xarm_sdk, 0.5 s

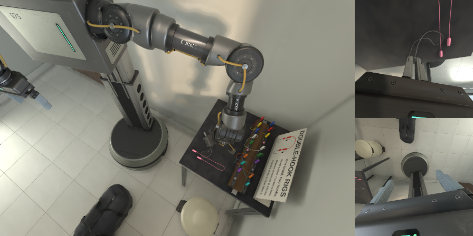R 313 -47 1188, 0 0 -100, 0 -100 0, 110. L 151 614 850, -23 -21 -95, 67 -74 0, 7. Base. Camera 524 557 1689, -47 -15 -87, -25 97 -3
right.set_servo_cartesian([312.8, -47.2, 1188.4, 180.0, 0.0, -0.1])
right.set_gripper_position(850)
left.set_servo_cartesian([151.0, 614.4, 849.8, -179.7, 18.2, 42.5])
left.set_gripper_position(57)
base.move(0.0, 0.0, 0.0)

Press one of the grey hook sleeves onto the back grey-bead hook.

right.set_servo_cartesian([313.2, -47.2, 1188.0, 180.0, 0.0, -0.1])
left.set_servo_cartesian([171.8, 660.0, 884.2, -180.0, -2.8, 51.0])
left.set_gripper_position(37)
base.move(0.0, 0.1, 0.0)
